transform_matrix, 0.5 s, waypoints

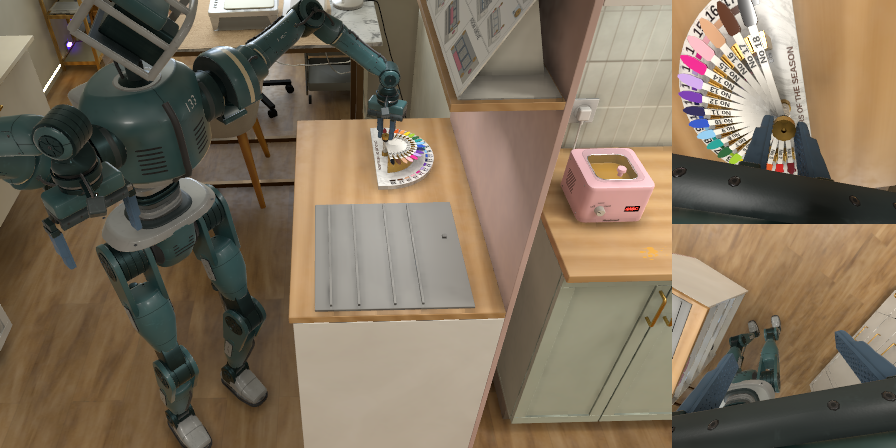R 375 -301 506, 0 0 -100, 0 -100 0, 110. L 149 712 97, 0 0 -100, -93 -36 0, 25. Base. Camera 1137 -554 1191, -51 53 -68, 73 68 -1
right matrix: 1.000 0.000 0.000 0.375 0.000 -1.000 0.001 -0.301 0.000 -0.001 -1.000 0.506; gripper: 0.110
left matrix: 0.358 -0.934 0.003 0.149 -0.934 -0.358 0.002 0.712 -0.001 -0.004 -1.000 0.097; gripper: 0.025
base: 0.000 0.000 0.000

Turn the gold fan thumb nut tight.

right matrix: 1.000 0.000 0.000 0.375 0.000 -1.000 0.001 -0.300 0.000 -0.001 -1.000 0.506
left matrix: -0.293 -0.956 0.003 0.149 -0.956 0.293 0.002 0.712 -0.003 -0.002 -1.000 0.097; gripper: 0.000
